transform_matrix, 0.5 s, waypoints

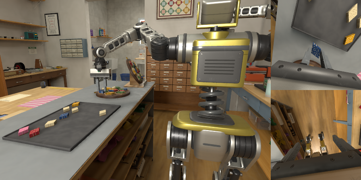R 394 -89 295, 0 0 -100, 0 -100 0, 110. L 101 567 89, 0 0 -100, -19 98 0, 29. Base. Camera -755 106 313, 93 28 -24, 29 -96 -1
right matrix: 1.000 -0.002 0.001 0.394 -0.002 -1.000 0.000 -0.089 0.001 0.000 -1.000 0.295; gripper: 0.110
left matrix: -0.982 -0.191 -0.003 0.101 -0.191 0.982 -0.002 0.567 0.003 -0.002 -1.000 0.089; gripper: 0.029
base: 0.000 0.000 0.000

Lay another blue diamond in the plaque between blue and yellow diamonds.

right matrix: 1.000 -0.002 0.001 0.394 -0.002 -1.000 0.001 -0.089 0.001 -0.001 -1.000 0.295
left matrix: -0.886 -0.464 0.002 0.241 -0.464 0.886 0.002 0.579 -0.003 0.001 -1.000 0.087; gripper: 0.020
